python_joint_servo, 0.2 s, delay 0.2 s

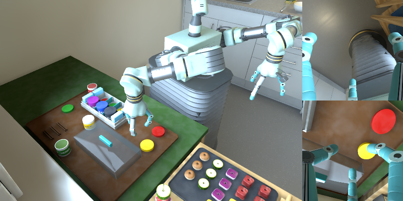R joints 119 9 84 121 37 91 17, 205 -534 872, -1 0 -100, 99 13 -1, 65, tips 0 -40 146, 35 20 146, -35 20 146. L joints 115 11 -89 89 -106 119 -51, 452 -11 946, 0 0 -100, 0 -100 0, 142, tips 0 82 147, 71 -41 147, -71 -41 147. Torso joints 163. Base. Camera 756 -896 1547, -60 48 -63, 64 77 -2
right.servo_j([2.083, 0.157, 1.474, 2.114, 0.654, 1.582, 0.301])
right.gripper.move(0.065)
right.move_thumb(0.000, -0.040, 0.146)
right.move_index(0.035, 0.020, 0.146)
right.move_middle(-0.035, 0.020, 0.146)
left.servo_j([2.004, 0.187, -1.547, 1.545, -1.850, 2.072, -0.885])
left.gripper.move(0.142)
left.move_thumb(0.000, 0.082, 0.147)
left.move_index(0.071, -0.041, 0.147)
left.move_middle(-0.071, -0.041, 0.147)
torso.move(0.163)
base.move(0.000, 0.000, 0.000)

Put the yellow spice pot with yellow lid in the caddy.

right.servo_j([2.043, 0.076, 1.553, 2.039, 0.677, 1.613, 0.342])
right.gripper.move(0.068)
right.move_thumb(0.000, -0.042, 0.146)
right.move_index(0.036, 0.021, 0.146)
right.move_middle(-0.036, 0.021, 0.146)
left.servo_j([2.006, 0.186, -1.547, 1.544, -1.849, 2.074, -0.885])
torso.move(0.162)
